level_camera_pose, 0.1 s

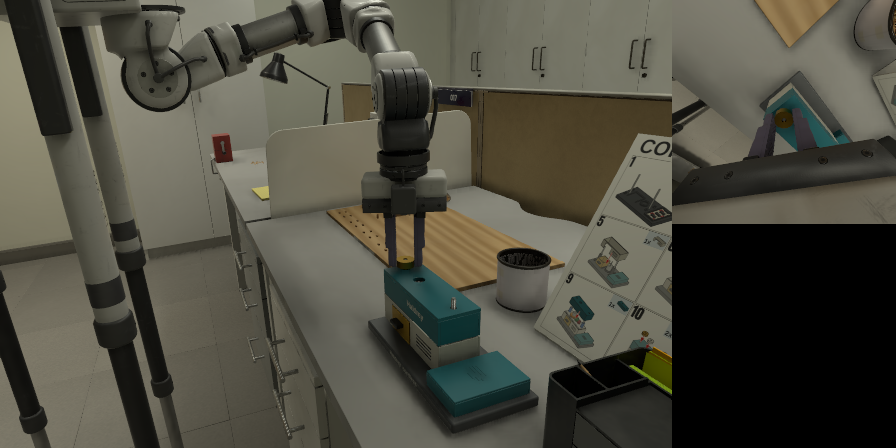R 81 267 617, 0 100 0, 99 0 -15, 25. Base. Camera 382, -2 32 95, 100 7 0
R520567404500600500599500485025 B500500500

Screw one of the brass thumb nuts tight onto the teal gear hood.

R520567404500600500591500458020
